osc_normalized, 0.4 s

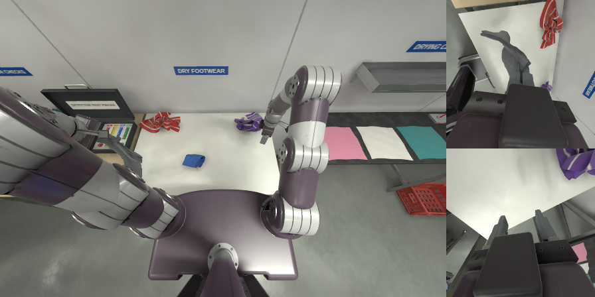R 471 -226 1013, 1 0 -100, 94 -35 1, 60. L 312 421 1233, 39 0 -92, 87 -32 37, 8. Base. Head 0 60. Camera 8 1 1690, 50 0 -87, 0 -100 0

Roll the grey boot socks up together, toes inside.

[0.001, 0.001, 0.000, 0.000, 0.000, 0.000, -0.28, 0.155, -0.087, -0.284, -0.034, 0.024, -0.006, 0.82, 0.000, 0.000, 0.000, 0.000, 0.000]
